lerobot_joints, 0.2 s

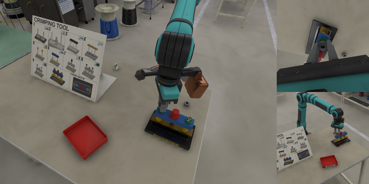R joints -12 9 86 0 85 -114, 740 139 130, 0 0 -100, -82 -57 0, 23. Base. Camera 1091 219 564, -61 -31 -73, -48 88 3
{"j1.pos": -11.5, "j2.pos": 9.1, "j3.pos": 85.9, "j4.pos": 0.1, "j5.pos": 84.5, "j6.pos": -113.5, "grip.pos": 21, "forward.pos": 0.0, "left.pos": 0.0, "turn_left.pos": 0.0}

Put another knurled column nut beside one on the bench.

{"j1.pos": -11.5, "j2.pos": 9.1, "j3.pos": 85.5, "j4.pos": 0.2, "j5.pos": 85.0, "j6.pos": -113.4, "grip.pos": 0, "forward.pos": 0.2, "left.pos": 0.2, "turn_left.pos": 0.0}
